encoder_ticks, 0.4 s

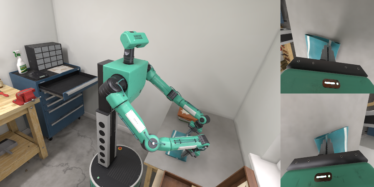R joints 48 7 -54 57 56 -106 -51, 598 -61 848, -41 2 -91, -91 -1 40, 3. L joints 48 22 -55 65 63 -106 -57, 595 205 847, -42 -2 -91, 91 0 -42, 3. Torso joints 767. Base. Camera 530 -927 1740, -32 83 -47, 91 41 10
2598,2124,1438,2699,2687,846,1466,3,2589,2303,1421,2783,2761,845,1402,3,767,0,0,2048

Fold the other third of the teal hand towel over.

2608,2114,1436,2671,2686,846,1456,0,2596,2293,1418,2759,2761,843,1393,0,767,0,0,2048
